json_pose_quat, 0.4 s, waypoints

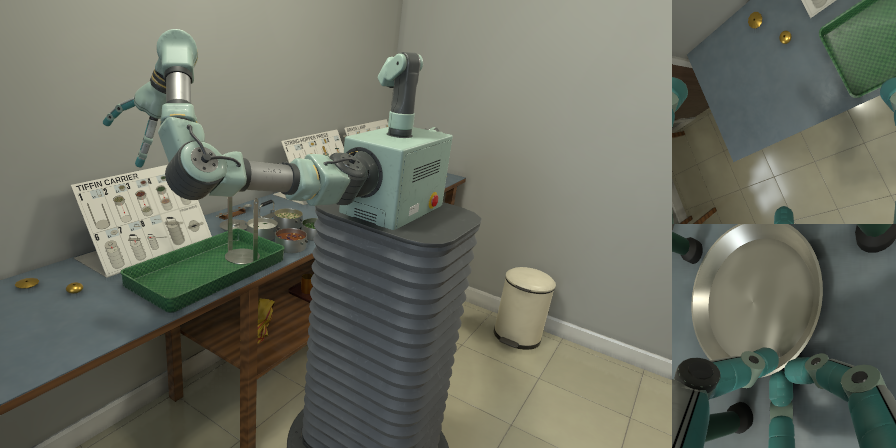R 535 -609 780, 56 -18 -81, -82 3 -58, 7, tips 0 -13 146, 4 8 143, -11 4 146. L 423 498 1262, 47 14 -87, 3 -99 -14, 142, tips 0 82 147, 71 -41 147, -71 -41 147. Base. Camera -631 1173 1564, 54 -75 -38, -79 -60 7
{"right": {"position": [0.535, -0.609, 0.780], "rotation": [0.154, -0.641, 0.702, -0.270], "gripper": 0.007, "thumb": [0.000, -0.013, 0.146], "index": [0.004, 0.008, 0.143], "middle": [-0.011, 0.004, 0.146]}, "left": {"position": [0.423, 0.498, 1.262], "rotation": [0.072, -0.967, 0.004, -0.242], "gripper": 0.142, "thumb": [0.000, 0.082, 0.147], "index": [0.071, -0.041, 0.147], "middle": [-0.071, -0.041, 0.147]}, "base": [0.000, 0.000, 0.000]}

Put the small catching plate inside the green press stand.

{"right": {"position": [0.510, -0.600, 0.815], "gripper": 0.023, "thumb": [0.000, -0.020, 0.147], "index": [0.016, 0.010, 0.146], "middle": [-0.017, 0.010, 0.147]}}
